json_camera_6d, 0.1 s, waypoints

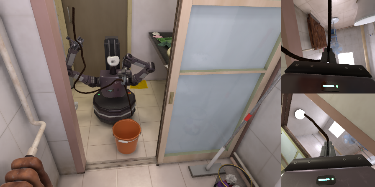R -479 -390 1359, 30 12 -95, -60 80 -9, 4. L -142 -84 1476, -9 83 -55, 96 -7 -26, 4. Camera 1556, 4 -83 -56
{"right": {"position": [-0.479, -0.390, 1.359], "rotation": [-0.745, -0.591, -0.310, -0.597, 0.798, -0.087], "gripper": 0.004}, "left": {"position": [-0.142, -0.084, 1.476], "rotation": [0.254, 0.556, 0.792, 0.963, -0.069, -0.261], "gripper": 0.004}}

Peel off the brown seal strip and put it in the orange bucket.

{"right": {"position": [-0.445, -0.417, 1.335], "rotation": [-0.766, -0.580, -0.277, -0.565, 0.813, -0.140], "gripper": 0.000}, "left": {"position": [-0.178, -0.049, 1.462], "rotation": [0.254, 0.557, 0.791, 0.964, -0.074, -0.257], "gripper": 0.000}}
